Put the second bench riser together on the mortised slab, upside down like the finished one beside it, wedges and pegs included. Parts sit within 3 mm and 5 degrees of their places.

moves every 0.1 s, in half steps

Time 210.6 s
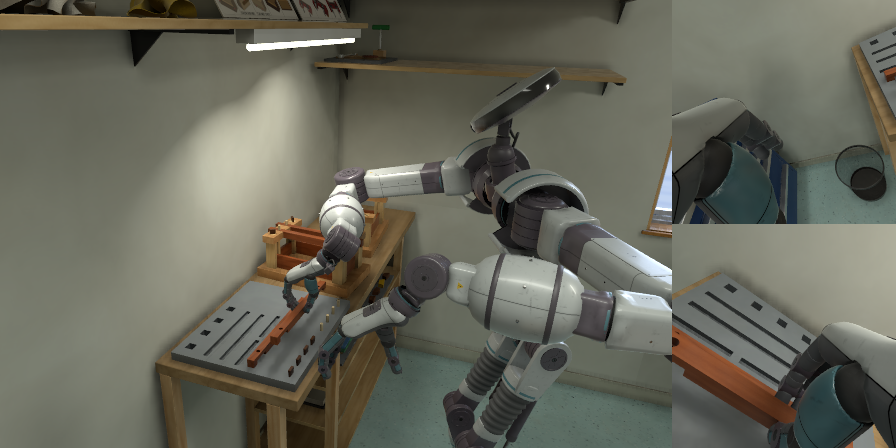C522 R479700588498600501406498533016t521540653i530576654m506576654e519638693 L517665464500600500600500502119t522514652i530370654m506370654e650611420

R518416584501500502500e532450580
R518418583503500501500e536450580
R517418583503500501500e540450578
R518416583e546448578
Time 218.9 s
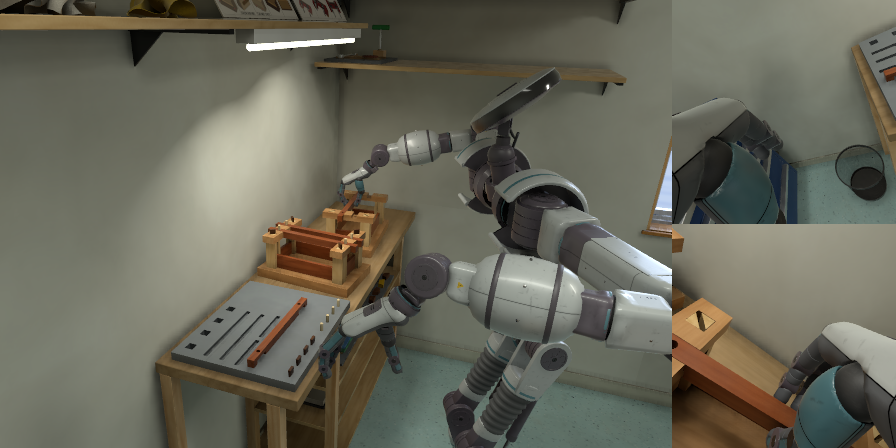C522 R523689787500600500404500527026t521535653i530581654m505581654e656606759 L518665464500600500600500502119t522514652i530370654m506370654e650611420

R495448485
R487444455
R478468417e498500501
R468492391i500501500e487504504
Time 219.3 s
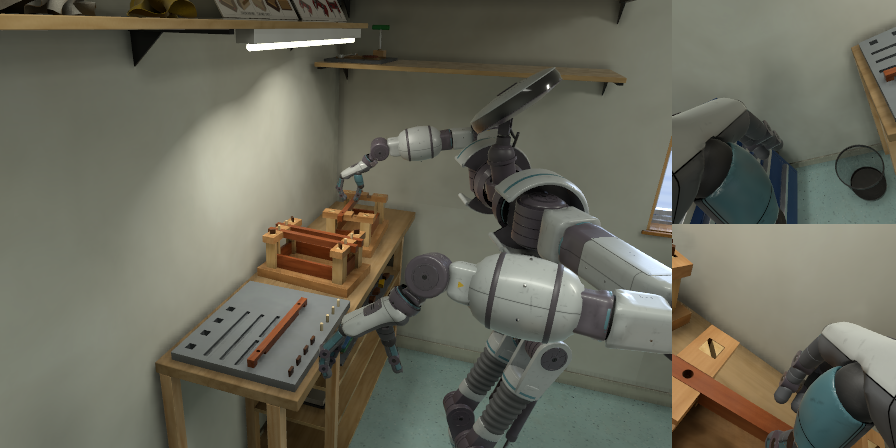C522 R520680779499600500404499527031t521532653i530583654m505584654e657605759 L518665464500600500600500502119t522514652i530370654m506370654e649611420

R465500386e478504506
R465502386e470504508
R467500385497502499500e464506508
R467500385e460508510
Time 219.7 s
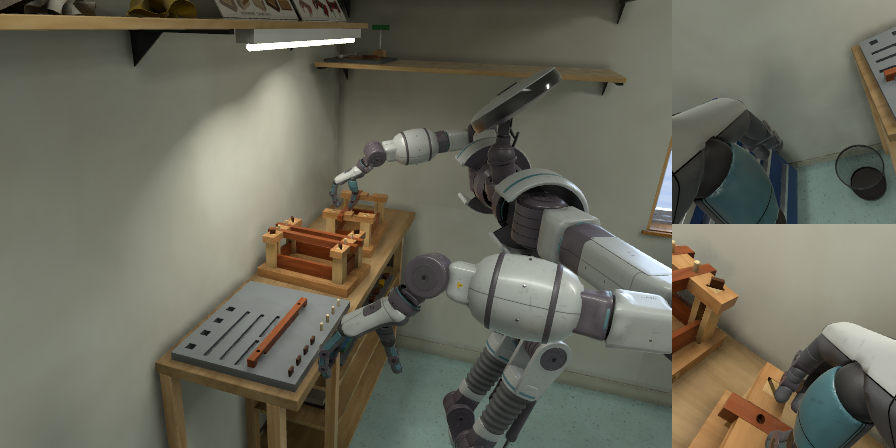C522 R513680755500600500404500528031t521532653i530584654m505584654e651606760 L517665464500600500600500502119t522514652i530370654m506370654e649611420

R467502385e450512511
R467498385500500500500e445512511
R467500385e434512510
R467502385e424514508
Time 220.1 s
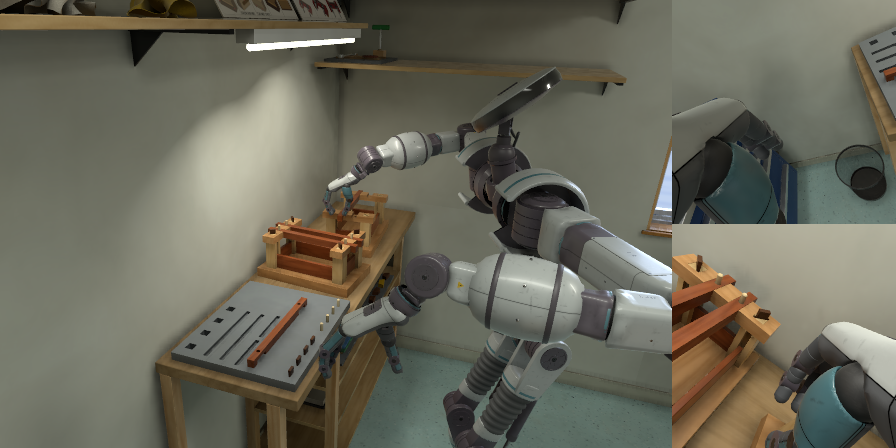C522 R508680734500600500404500529031t521532653i530584654m505584654e640608762 L518665464500600500600500502119t522514652i530370654m506370654e649611420

R467502385
R467500385500502500500
R467500385
R467500385
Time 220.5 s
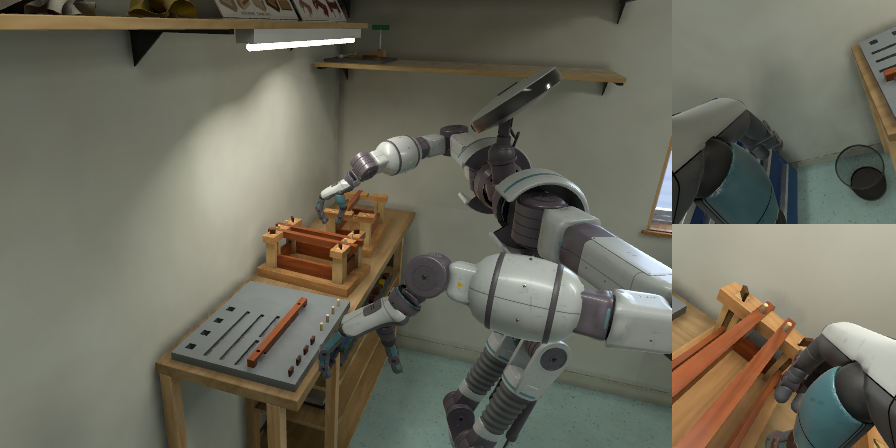C522 R501680711500600500405500530031t521532653i530584654m505584654e622611763 L518665464500600500600500502119t522514652i530370654m506370654e649611420

R467500385
R467500385
R467500385500502500500
R467502385e377516470
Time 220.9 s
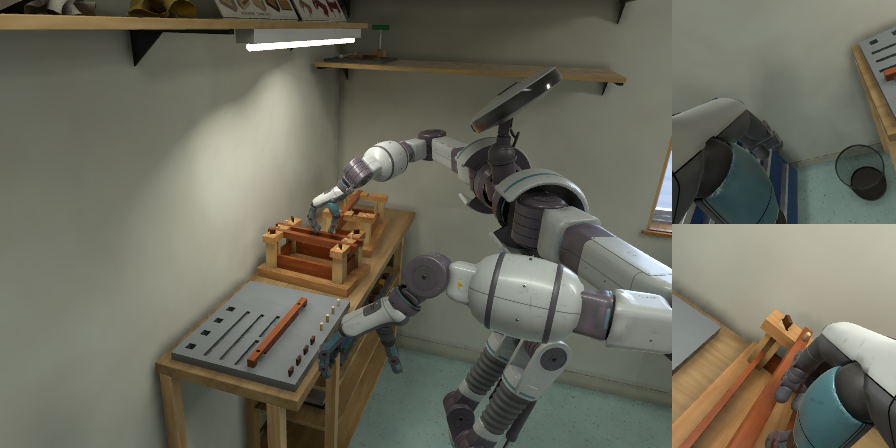C522 R494680684499600500405499531031t521532653i530584654m505584654e599616760 L518665464500600500600500502119t522514652i530370654m506370654e649611420

R467500385
R467498385500500500500
R469500384
R469500384e378516439
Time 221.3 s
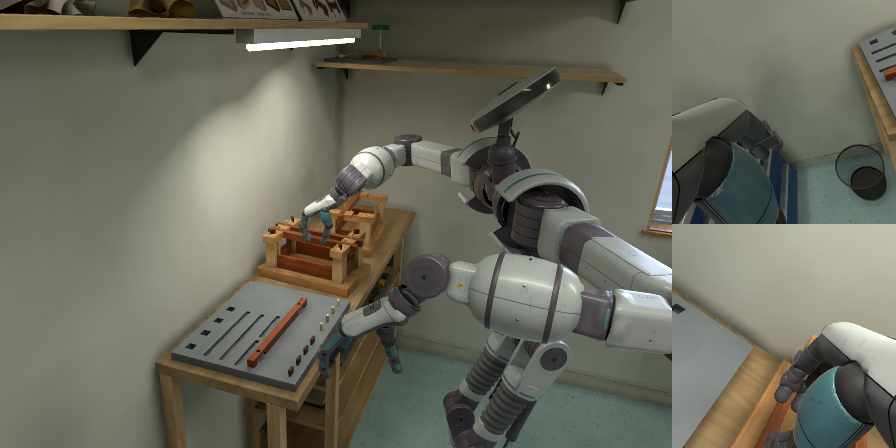C522 R488680664499600501405499531031t521532653i530584654m505584654e573620751 L518665464500600500600500502119t522514652i530370654m506370654e649611420

R467500385500502500500e381512433
R469506389e389514427
R469510393e399518424
R471524398e410522423
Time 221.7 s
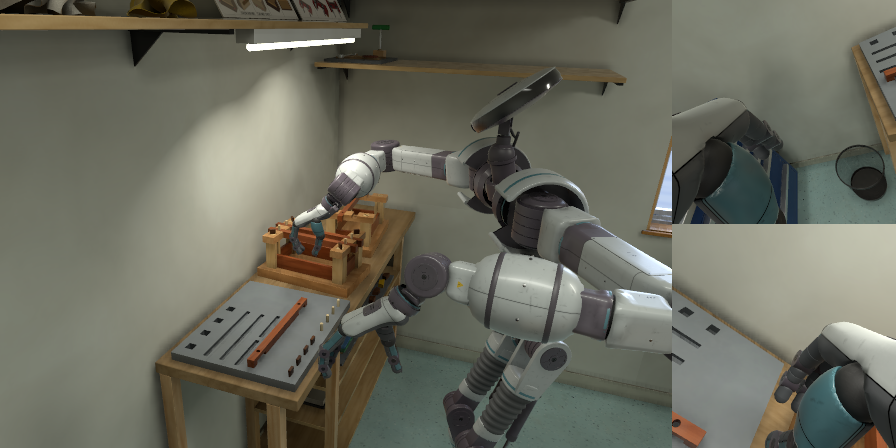C522 R480681638500600501405499532031t521532653i530584654m505584654e550623736 L517665464500600500600500502119t522514652i530370654m506370654e649611420

R474532404e419526424
R475536410e429526426
R477548416500502500500e438532426
R476546418e445532427
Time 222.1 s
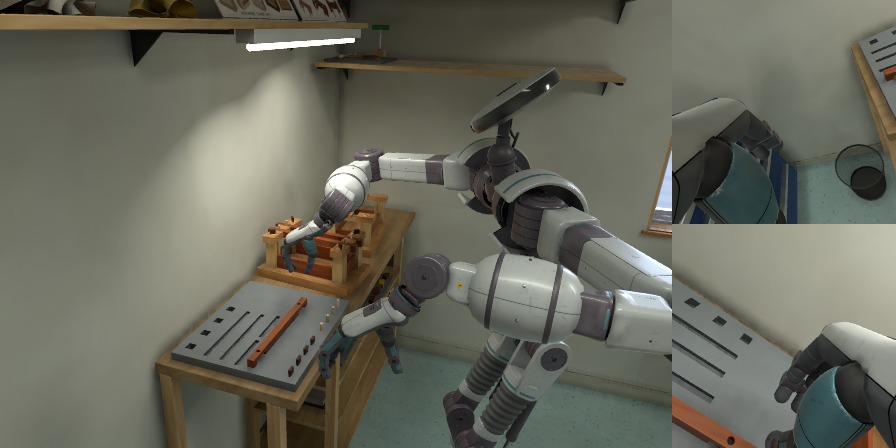C522 R475688619500600501406500533031t521532653i530584654m505584654e535628720 L518665464500600500600500502119t522514652i530370654m506370654e649611420

R477546420e449530427
R479550419e454534427
R479548419e457534425
R476544418e461530423
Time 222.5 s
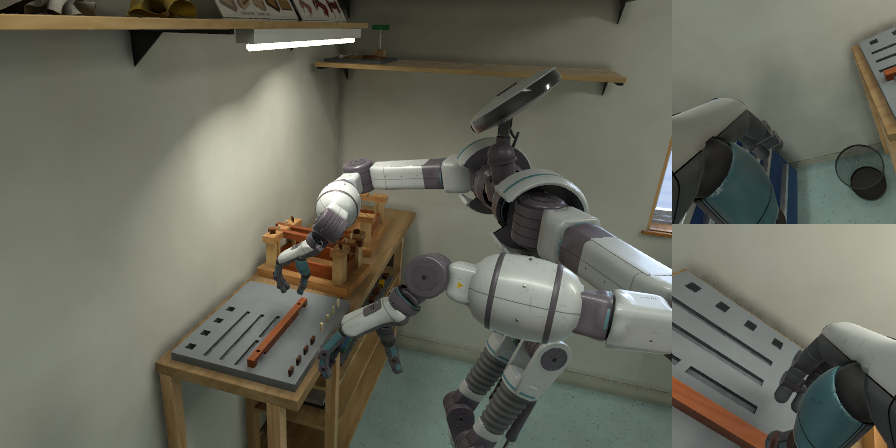C522 R470698602500600501406500533031t521532653i530584654m505584654e525635704 L517665464500600500600500502119t522514652i530370654m506370654e649611420

R477548420498502501500e465532422
R478548417e468532420
R479548419e473530420
R484534443
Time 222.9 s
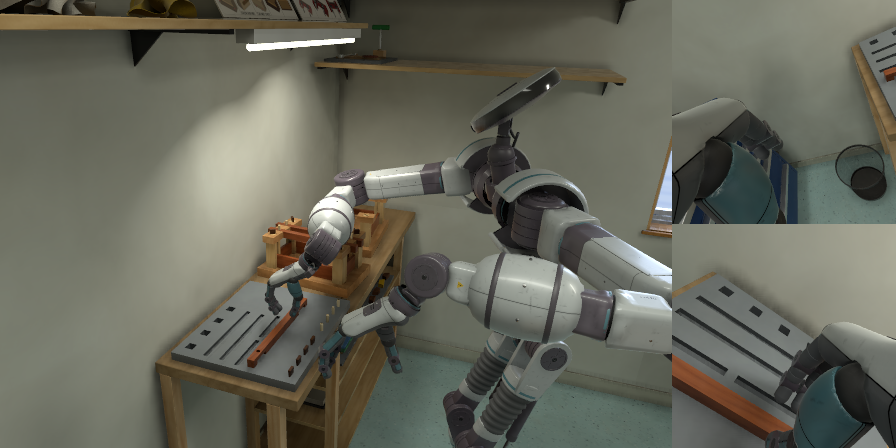C522 R466708585500600501406500534031t521532653i530584654m505584654e518641687 L518665464500600500600500502119t522514652i530370654m506370654e649611420

R492514475
hold
hold
hold
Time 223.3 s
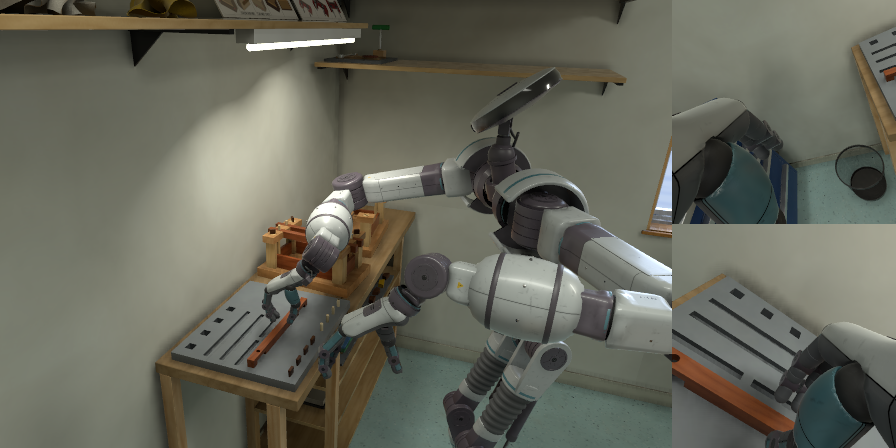C522 R465710582499600500406499534031t521532653i530584654m505584654e517642684 L518665464500600500600500502119t522514652i530370654m506370654e649611420

hold
R493514503500502500500
R487528506t500501500m501499500
R490540507500502500500t500504500i500496500m501496500
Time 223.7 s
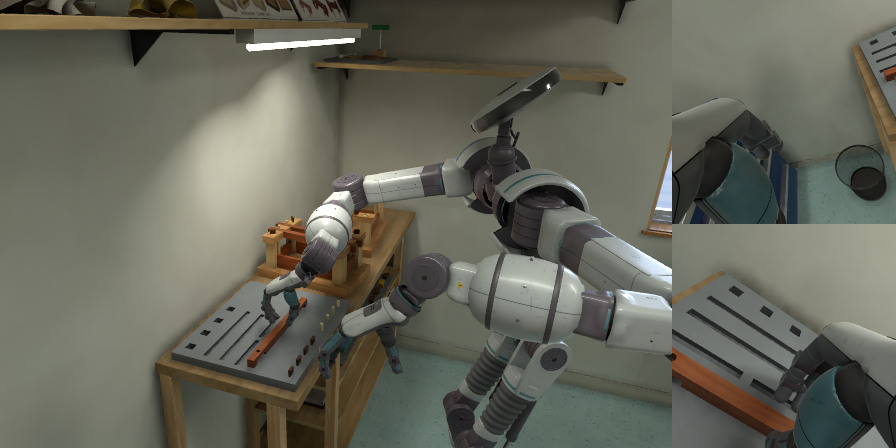C522 R463712583500600500406500535031t521532653i530584654m506584654e517644684 L518665464500600500600500502119t522514652i530370654m506370654e650611420

R496540502i500493500
R500530500t500504500i500496500m500496500
R502514499t500503500i500496500m500496500
Rt500503500i500501500m500496500
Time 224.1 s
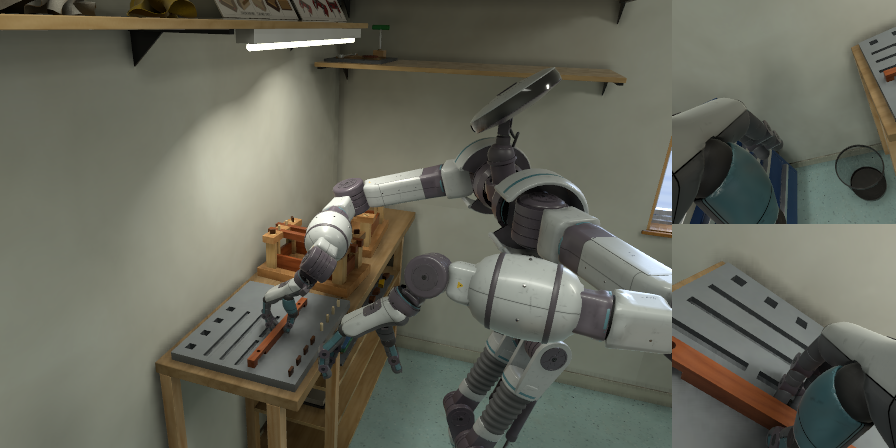C522 R463718583499600500406499535022t521537653i530578654m506579654e518647684 L517665464500600500600500502119t522514652i530370654m506370654e649611420

Rt500503500m500496500
Rt501504499i499497499m500499499
Rt502516496i499489497m500495498
Rt503527490i499482494m500492496
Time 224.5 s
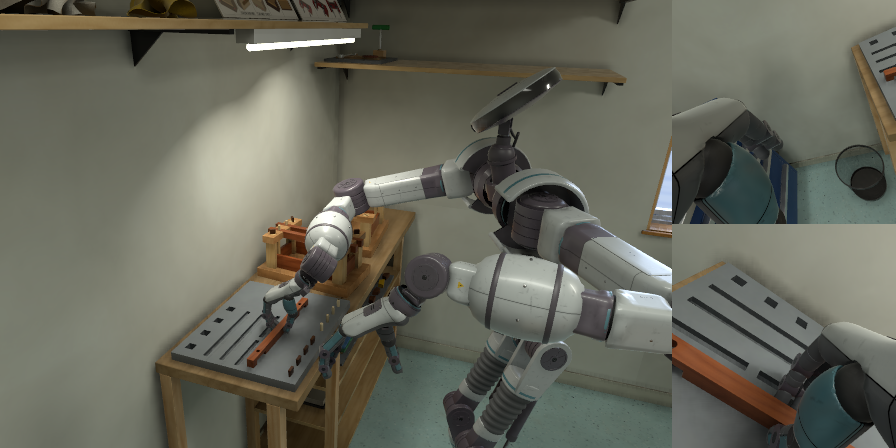C522 R463718583499600500406499535018t521539653i530577654m506577654e518647684 L518665464500600500600500502119t522514652i530370654m506370654e650611420

Rt503530489i500481493m500490496
Ri500480493m500489496
R500498500
R500486500e496486500
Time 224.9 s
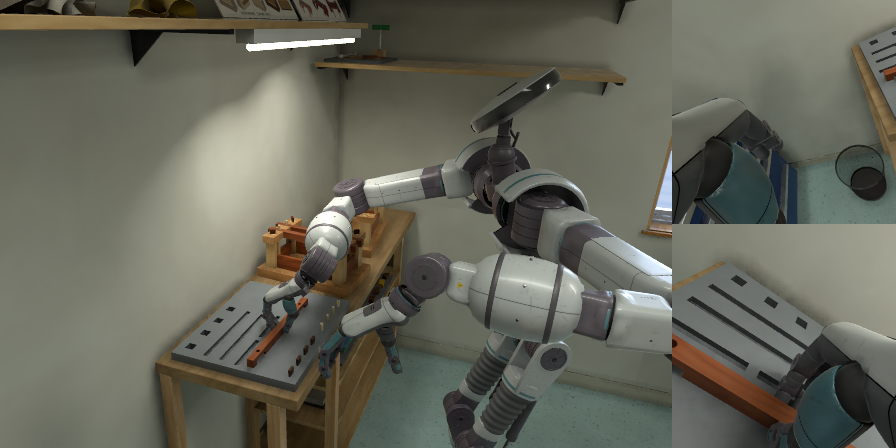C522 R463718583499600500406499535016t521540653i530576654m506576654e518647684 L518665464500600500600500502119t522514652i530370654m506370654e649611420

R498470501t503528490i499482494m501490496
R497460499t503526490i499483494m501491496
R502466499t502524492i499484495
R502478499t502522492i500485495m500492497
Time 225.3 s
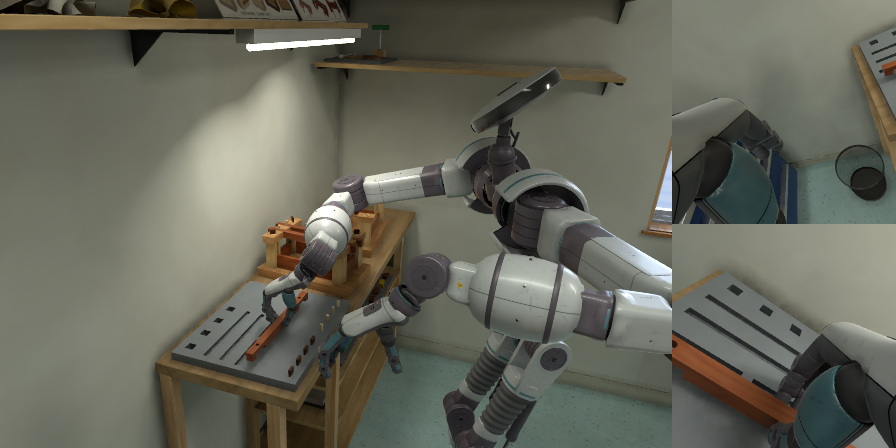C522 R463712583499600500406499535016t521540653i529576654m506576654e517644684 L518665464500600500600500502119t522514652i530370654m506370654e649611420

Rt502521493i500486495
Rt502520493m500493497
Rt501519494i500487496
R501496506
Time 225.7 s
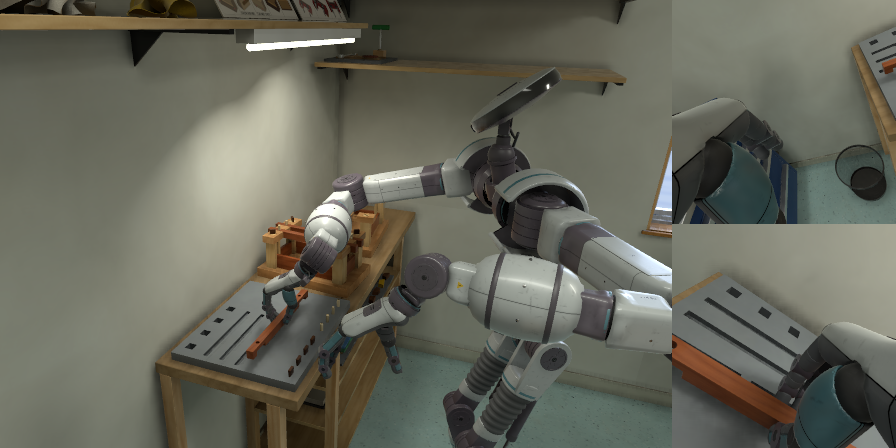C522 R463711583499600500406499535016t521539653i530576654m506576654e517643685 L517665464500600500600500502119t522514652i530370654m506370654e649611420

R513474536
R528450571501498502500e522466574
R533436593502498504500e533456593
R537436595e541458594
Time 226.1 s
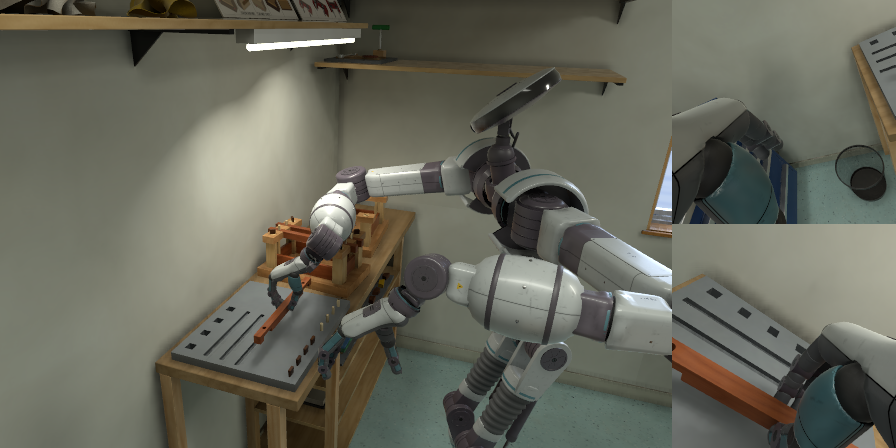C522 R466704592498600501406498534017t521539653i530576654m506576654e521638697 L517665464500600500600500502119t522514652i530370654m506370654e650611420

R536436594501500502500e544460592
R535438592e550460591
R535438592501498502500e556460589
R533434593e562458588
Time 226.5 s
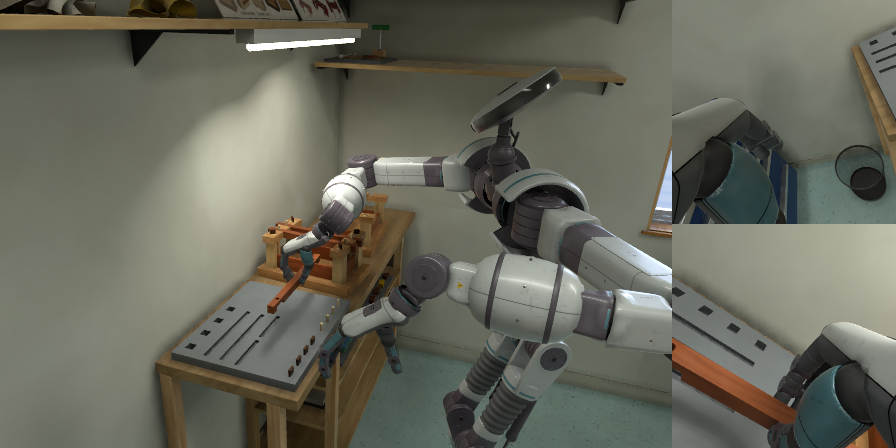C522 R474692611496600501406496534017t521539653i530576654m506576654e532630716 L517665464500600500600500502119t522514652i530370654m506370654e650611420

R538444597503498501500e568464587
R537444600e576464585
R538456602501500502500e588468586
R539468603501500502500e599474586
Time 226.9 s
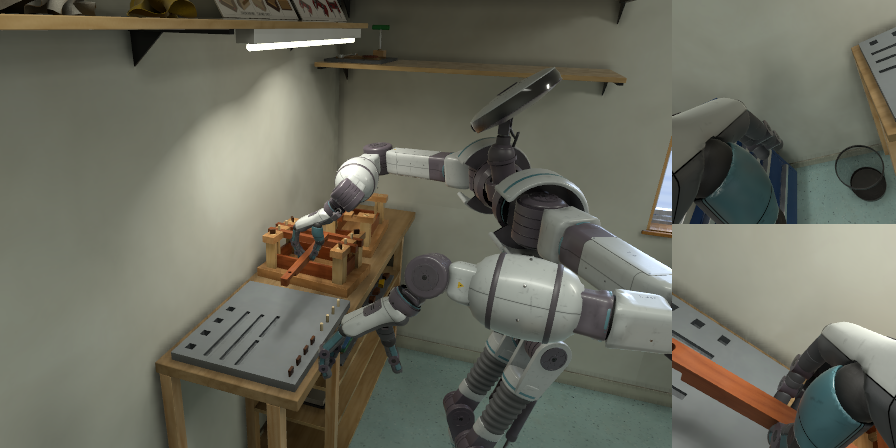C522 R482679634494600501406494533017t521539653i530576654m506576654e548623734 L518665464500600500600500502119t522514652i530370654m506370654e650611420

R539484608501500502500e609480583
R539492610501498502500e618482579
R540498612e626484573
R542498611501500502500e631482564
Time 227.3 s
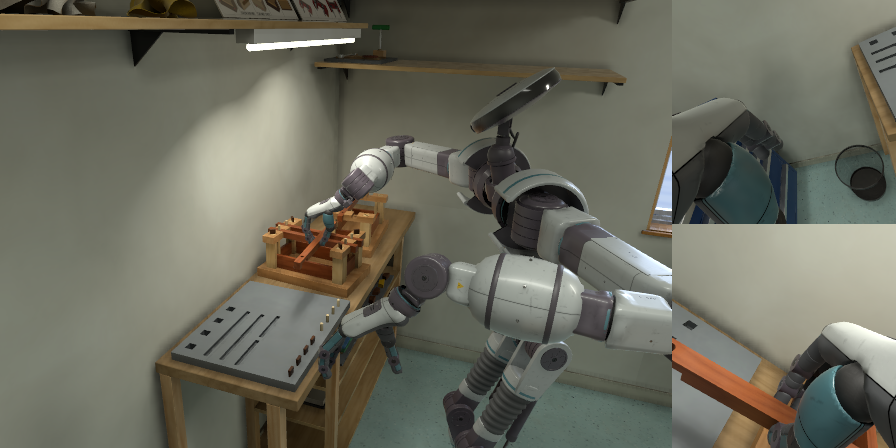C522 R490677656492600502406492532017t521539653i530576654m506576654e572619750 L517665464500600500600500502119t522514652i530370654m506370654e650611420

R542498611501500502500
R541500609501500502500
R541500609499498503500
R539500610499498503500t501518494
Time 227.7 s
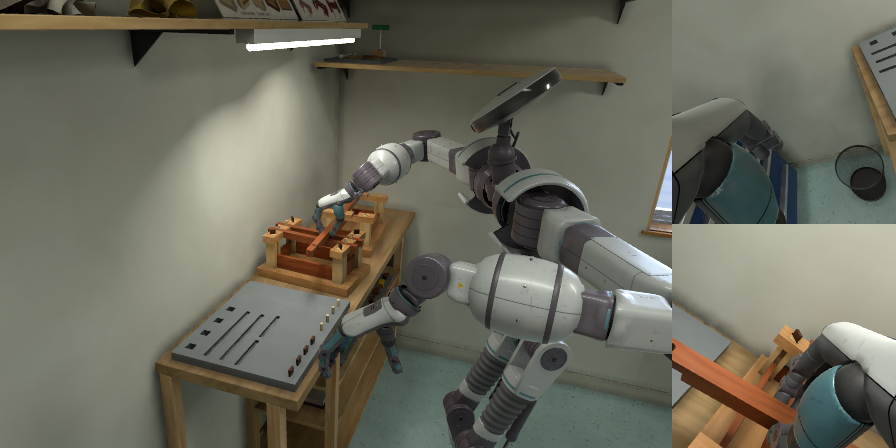C522 R497677676491600502406491532017t521539653i530576654m506576654e600615760 L518665464500600500600500502119t522514652i530370654m506370654e650611420

R540500612502500504500
R542498611502500504500
R542500611t502519494
R542498611499498503500t502521493i499487495e627482492
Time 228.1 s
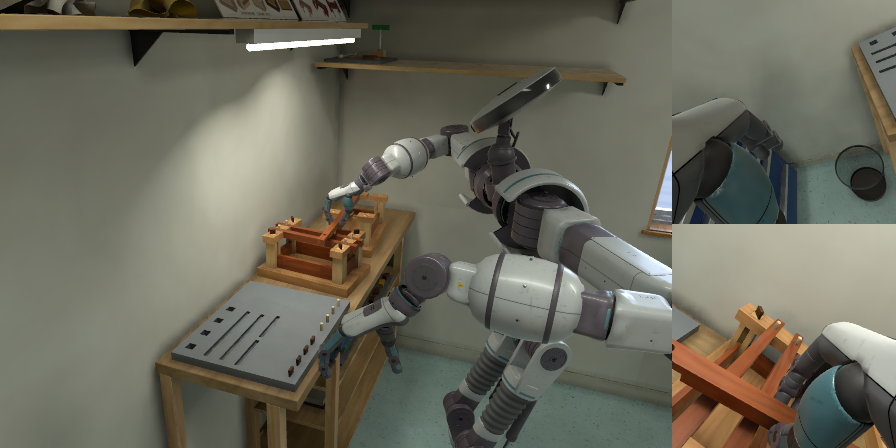C522 R507677701489599502405489531017t521539653i530576654m506576654e628610763 L518665464500600500600500502119t522514652i530370654m506370654e650611420

R541500609500498504500
R541500609
R542498611502500504500
R541498609502500504500t502523493i500485495m501492497
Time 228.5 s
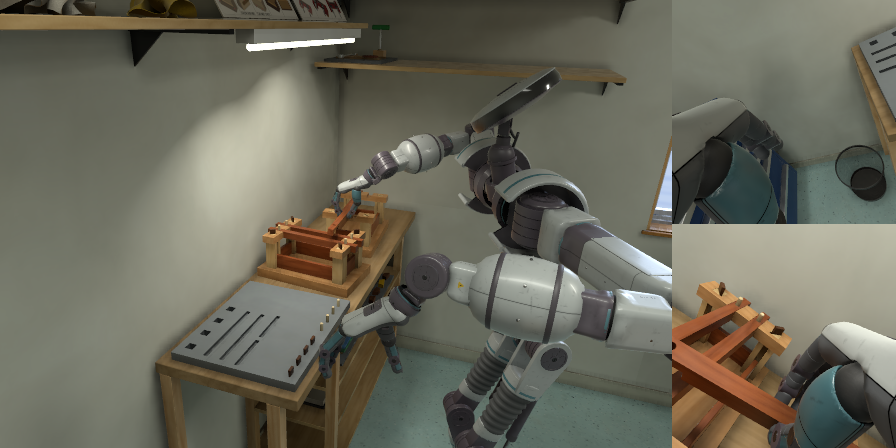C522 R515677724486599502405486530016t521539653i529576654m506576654e652605760 L518665464500600500600500502119t522514652i530370654m506370654e650611420

R541500609502500504500t502523492e586480476
R539500610502500504500e573482476
R540498612502498504500e564478476
R542500611502498504500e553472477
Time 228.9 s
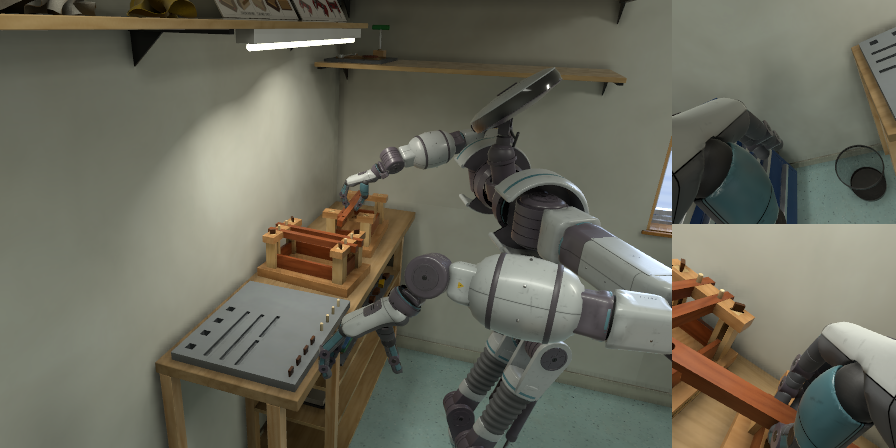C522 R523677746484599503405484528016t521539652i530576654m506576654e667601755 L518665464500600500600500502119t522514652i530370654m506370654e650611420

R541500609e543468479
R541500609502500504500e533466482
R541498609e524466484
R540500607502500504500t502522493i500486495e516468488
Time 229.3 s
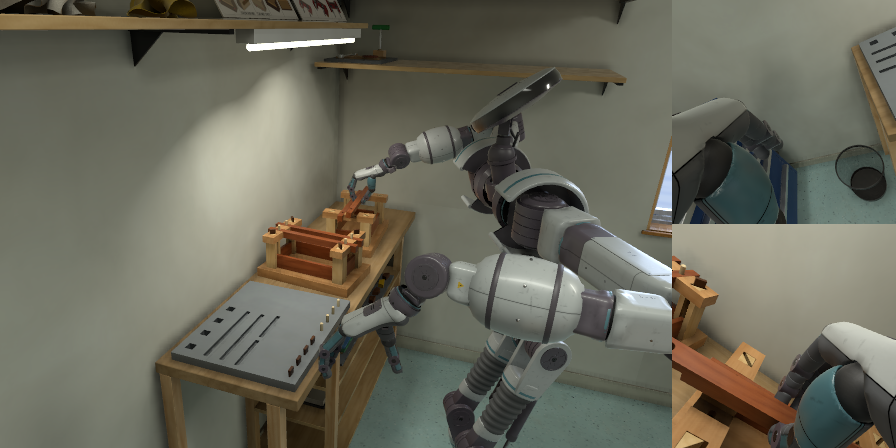C522 R532677769482598503406482528016t521539652i530576654m506576654e675594751 L517665464500600500600500502119t522514652i530370654m506370654e650611420

R534510590e505480493
R528518571501500502500e503494496
R515520540e498502501
R505510515
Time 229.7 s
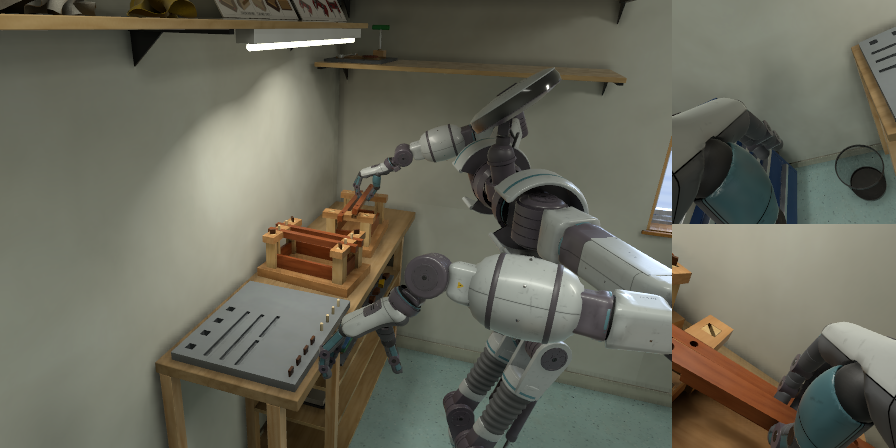C522 R537680783480598503406480527016t521539653i530576654m506576654e675592750 L518665464500600500600500502119t522514652i530370654m506370654e650611420

hold
hold
hold
hold
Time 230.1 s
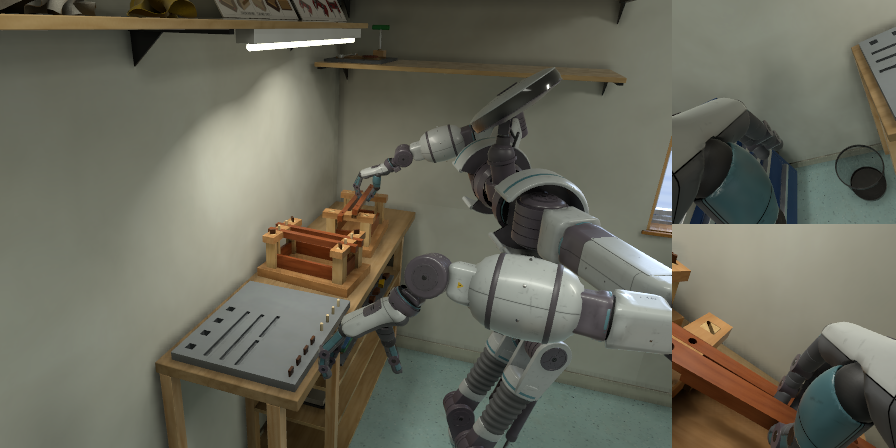C522 R537680784480598504406480527016t521539653i530576654m506576654e675592751 L518665464500600500600500502119t522514652i530370654m506370654e649611420

R499506498500502500500
R498510496502504499500t502521493m500492497
R498510496502504499500
R499508498
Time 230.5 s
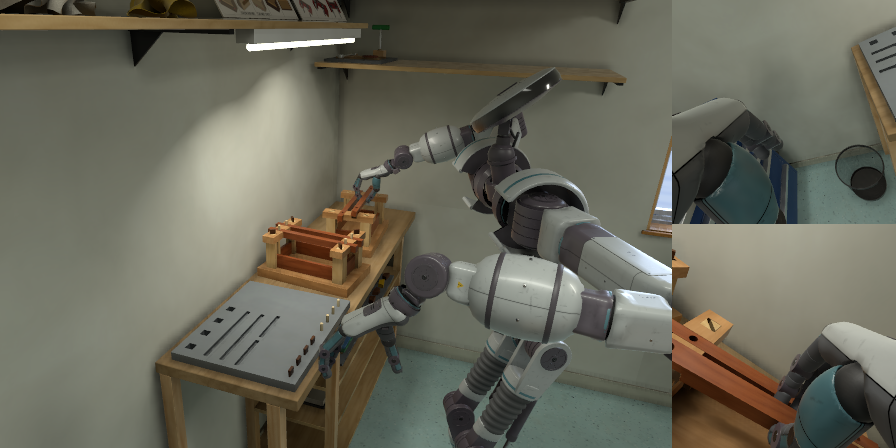C522 R537682784481598505406480529016t521539653i530576654m506576654e675591751 L518665464500600500600500502119t522514652i530370654m506370654e650611420

R502506499
R504504500
R504500500499500498500
R504500498498500496500
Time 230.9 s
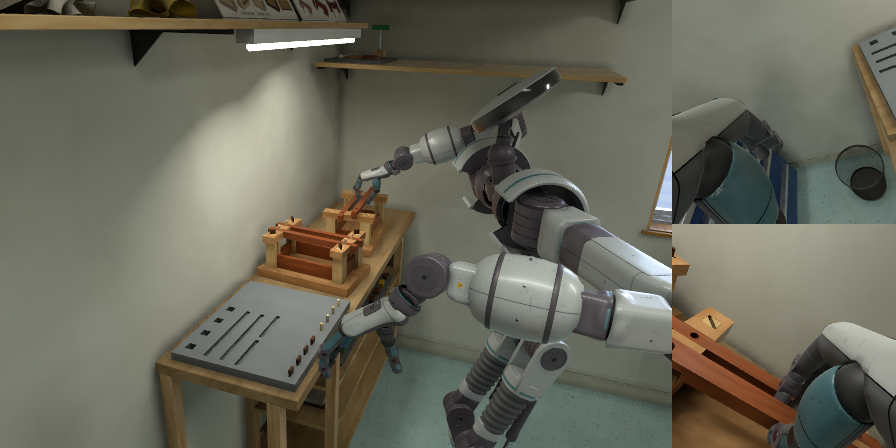C522 R537683784481598505406480529016t521539653i530576654m506576654e675591751 L518665464500600500600500502119t522514652i530370654m506370654e649611420

R500502500497500488500
R496502500494500483500
R492504502494500478500
R489506501494500478500
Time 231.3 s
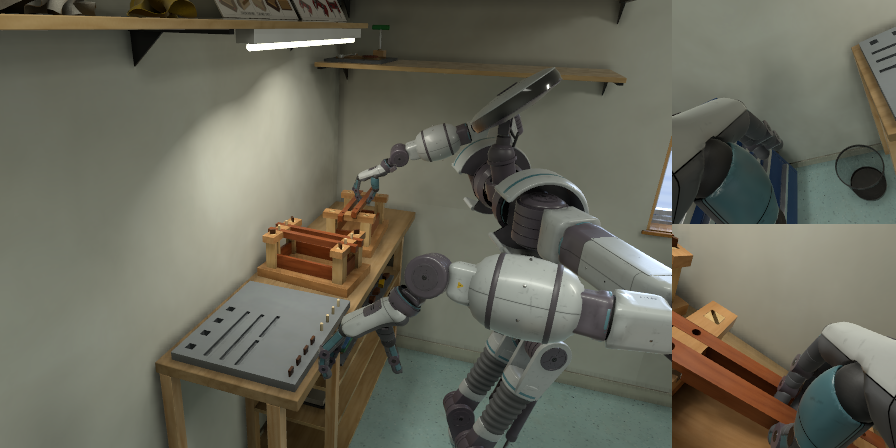C522 R537683784489599502405489530016t521539653i530576654m506576654e670590753 L518665464500600500600500502119t522514652i530370654m506370654e649611420

R494504501496500487500
hold
R501498502
hold
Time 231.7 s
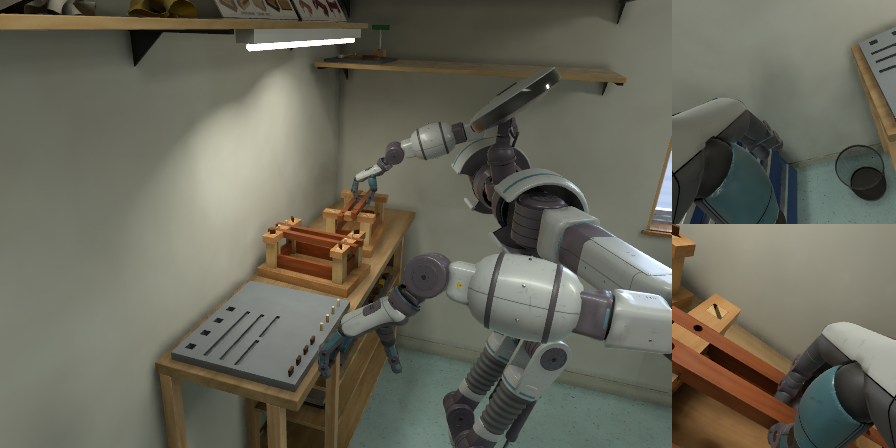C522 R537684784498600499405498530016t521539653i530576654m506576654e667590754 L517665464500600500600500502119t522514652i530370654m506370654e649611420

hold
hold
R498500501
hold
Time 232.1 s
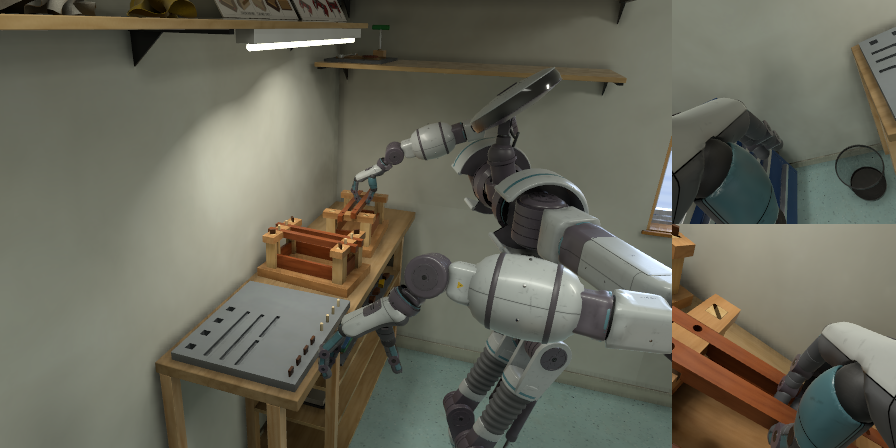C522 R536684784497600499405498530016t521539653i530576654m506576654e667590754 L517665464500600500600500502119t522514652i530370654m506370654e649611420

hold
hold
R497504504
R497508504
R498508501
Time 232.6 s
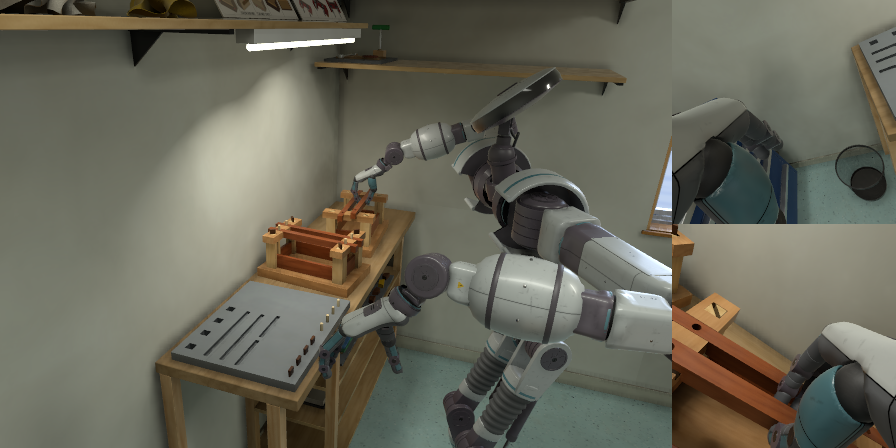C522 R536685784497600499405498530016t521539653i530575654m506576654e666591754 L518665464500600500600500502119t522514652i530370654m506370654e649611420

R499506498
R498504496
R497502495
R497502493
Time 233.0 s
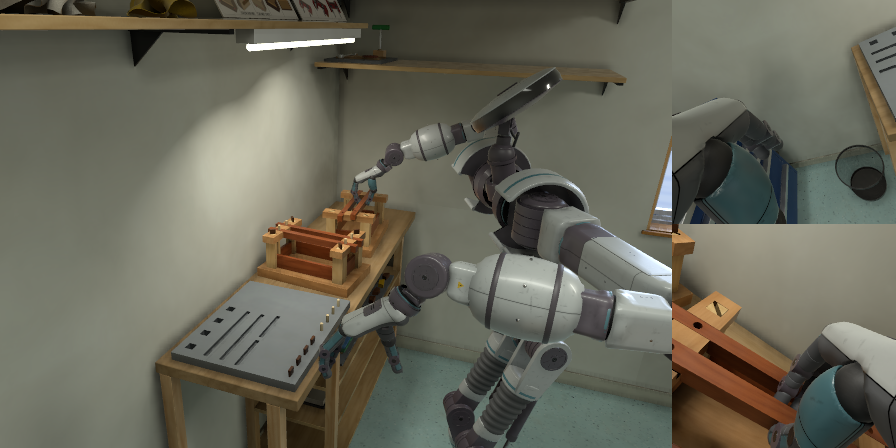C522 R536686784497600499405498530016t521539653i530575654m506576654e666590754 L518665464500600500600500502119t522514652i530370654m506370654e649611420

R497504495
R499506498
R501506502
R502504504
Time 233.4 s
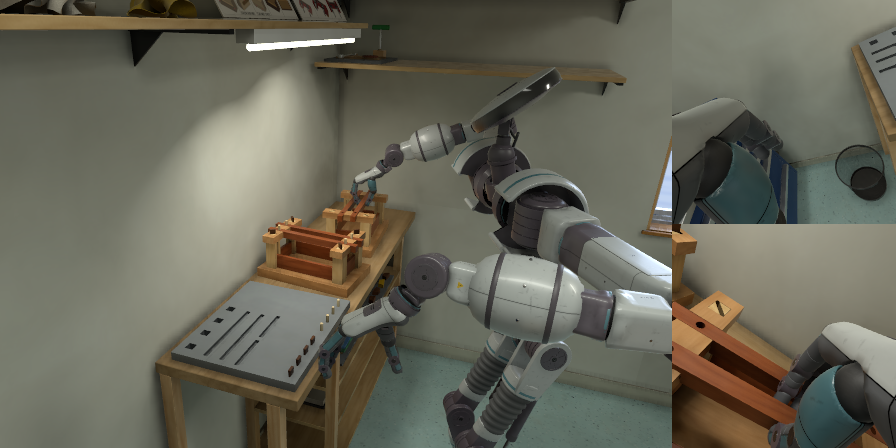C522 R536687783497600500405498530016t521539653i530576654m506576654e666590754 L518665464500600500600500502119t522514652i530370654m506370654e649611420

hold
hold
R498504501
R500506500
R503506501
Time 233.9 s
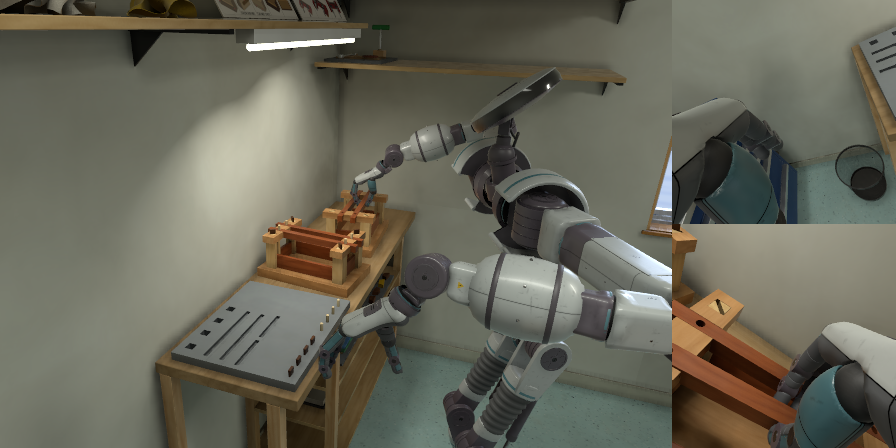C522 R536687783497600500405498530016t521539653i530575654m506576654e665591754 L518665464500600500600500502119t522514652i530370654m506370654e650611420

R503506501500502500500
hold
R504506500499502498500
R504506500499502498500t503522493i499485495m500492496
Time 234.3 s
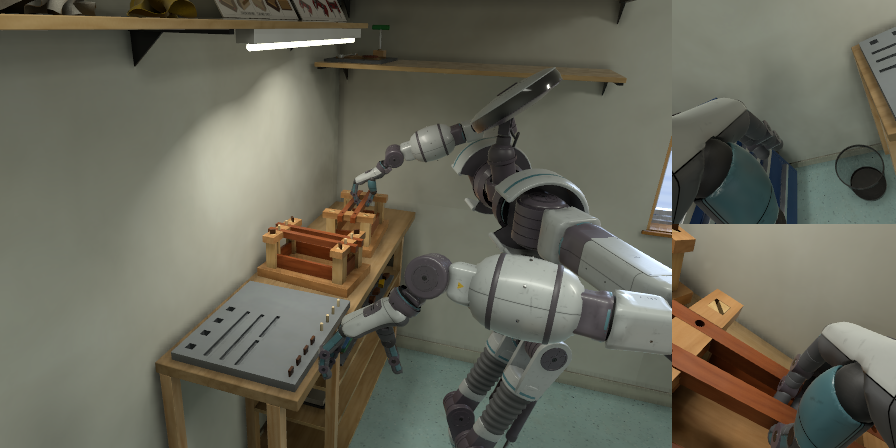C522 R536687783497600500405497531016t521539652i530576654m506576654e665590754 L518665464500600500600500502119t522514652i530370654m506370654e649611420

R503506501
R498502501500500500500
R496498502500498500500
R498500501
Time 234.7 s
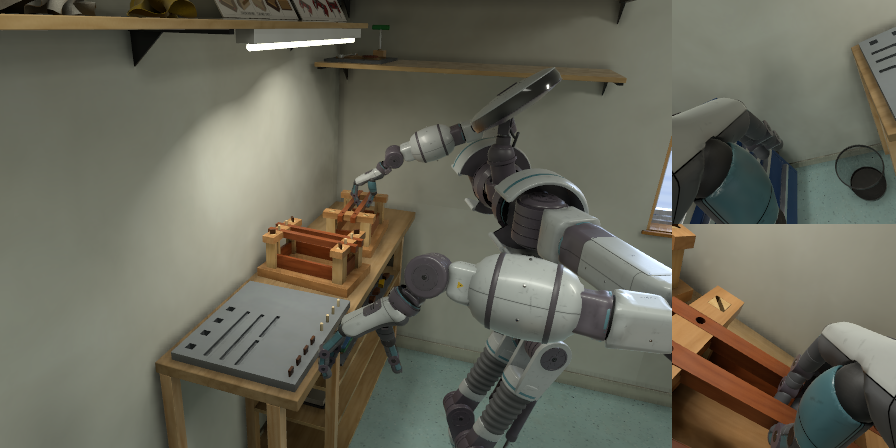C522 R536688783498600500405498531016t521539653i529575654m506576654e665590755 L518665464500600500600500502119t522514652i530370654m506370654e649611420

hold
hold
hold
R501502502498500501500
R501504502496500500500
